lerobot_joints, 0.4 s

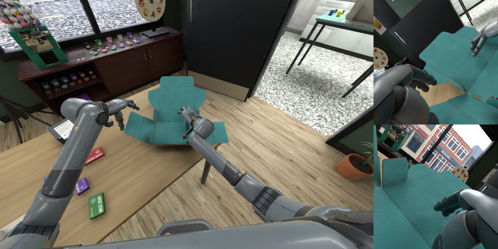R joints 15 13 -34 85 -10 -30 33, 651 -45 40, 42 15 -89, 84 30 45, 96, tips 17 -14 120, 29 104 124, 6 107 124, -18 107 121. L joints 11 33 -9 116 40 -68 -1, 590 221 161, 18 -10 -98, -87 46 -20, 96, tips 17 12 122, 29 -106 123, 6 -107 124, -18 -107 121. Torso joints 691. Base. Head -6 50. Camera 125 -7 641, 63 -6 -77, -10 -100 0
{"right_j1.pos": 15.1, "right_j2.pos": 13.4, "right_j3.pos": -33.8, "right_j4.pos": 85.1, "right_j5.pos": -9.6, "right_j6.pos": -30.3, "right_j7.pos": 33.0, "right_grip.pos": 100, "right_thumb_x.pos": 16.7, "right_thumb_y.pos": -13.5, "right_thumb_z.pos": 120.4, "right_index_x.pos": 28.9, "right_index_y.pos": 104.3, "right_index_z.pos": 124.1, "right_middle_x.pos": 5.6, "right_middle_y.pos": 107.1, "right_middle_z.pos": 124.4, "right_ring_x.pos": -18.0, "right_ring_y.pos": 106.9, "right_ring_z.pos": 121.5, "left_j1.pos": 10.8, "left_j2.pos": 32.7, "left_j3.pos": -8.7, "left_j4.pos": 116.0, "left_j5.pos": 39.9, "left_j6.pos": -68.0, "left_j7.pos": -1.2, "left_grip.pos": 100, "left_thumb_x.pos": 17.4, "left_thumb_y.pos": 12.5, "left_thumb_z.pos": 122.0, "left_index_x.pos": 29.1, "left_index_y.pos": -106.3, "left_index_z.pos": 123.0, "left_middle_x.pos": 5.6, "left_middle_y.pos": -107.0, "left_middle_z.pos": 124.3, "left_ring_x.pos": -18.0, "left_ring_y.pos": -107.4, "left_ring_z.pos": 121.1, "t1.pos": 691.1, "forward.pos": 0.0, "left.pos": 0.0, "turn_left.pos": 0.0, "pan.pos": -5.6, "tilt.pos": 50.4}

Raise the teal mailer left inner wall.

{"right_j1.pos": 14.6, "right_j2.pos": 12.6, "right_j3.pos": -33.3, "right_j4.pos": 84.0, "right_j5.pos": -10.9, "right_j6.pos": -29.0, "right_j7.pos": 33.5, "right_grip.pos": 100, "right_thumb_x.pos": 19.2, "right_thumb_y.pos": -17.0, "right_thumb_z.pos": 119.1, "right_index_x.pos": 29.0, "right_index_y.pos": 104.9, "right_index_z.pos": 123.6, "right_middle_x.pos": 5.6, "right_middle_y.pos": 107.4, "right_middle_z.pos": 124.5, "right_ring_x.pos": -18.0, "right_ring_y.pos": 106.9, "right_ring_z.pos": 121.5, "left_j1.pos": 21.9, "left_j2.pos": 24.6, "left_j3.pos": -20.4, "left_j4.pos": 105.6, "left_j5.pos": 28.3, "left_j6.pos": -66.7, "left_j7.pos": 7.0, "left_grip.pos": 100, "left_thumb_x.pos": 17.3, "left_thumb_y.pos": 12.6, "left_thumb_z.pos": 122.3, "left_index_x.pos": 29.1, "left_index_y.pos": -106.3, "left_index_z.pos": 123.0, "left_middle_x.pos": 5.6, "left_middle_y.pos": -106.8, "left_middle_z.pos": 124.3, "left_ring_x.pos": -18.4, "left_ring_y.pos": -107.2, "left_ring_z.pos": 121.2, "t1.pos": 690.8, "forward.pos": 0.0, "left.pos": 0.0, "turn_left.pos": 0.0, "pan.pos": -5.6, "tilt.pos": 50.4}
